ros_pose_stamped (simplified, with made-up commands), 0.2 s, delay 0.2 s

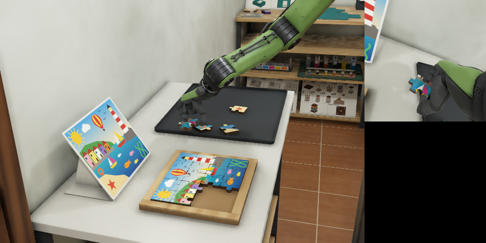R 364 -540 52, -1 -4 -100, -8 -100 4, 28, tips 16 18 107, 16 77 108, 7 45 63, -10 43 56. Base. Camera 1309 319 623, -66 -63 -40, -68 73 -3
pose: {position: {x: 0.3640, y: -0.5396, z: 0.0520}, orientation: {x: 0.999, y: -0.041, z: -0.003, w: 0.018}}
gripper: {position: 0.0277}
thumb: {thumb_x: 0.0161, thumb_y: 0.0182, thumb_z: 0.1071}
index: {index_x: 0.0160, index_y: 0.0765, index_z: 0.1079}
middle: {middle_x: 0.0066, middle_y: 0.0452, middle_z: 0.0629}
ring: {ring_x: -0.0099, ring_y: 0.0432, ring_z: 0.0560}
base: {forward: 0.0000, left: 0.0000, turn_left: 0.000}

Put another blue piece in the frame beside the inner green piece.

pose: {position: {x: 0.3642, y: -0.5398, z: 0.0528}, orientation: {x: 0.999, y: -0.036, z: -0.003, w: 0.018}}
gripper: {position: 0.0123}
thumb: {thumb_x: 0.0157, thumb_y: 0.0265, thumb_z: 0.1043}
index: {index_x: 0.0176, index_y: 0.0674, index_z: 0.1052}
middle: {middle_x: 0.0066, middle_y: 0.0453, middle_z: 0.0629}
ring: {ring_x: -0.0099, ring_y: 0.0428, ring_z: 0.0560}
base: {forward: 0.0000, left: 0.0000, turn_left: 0.238}
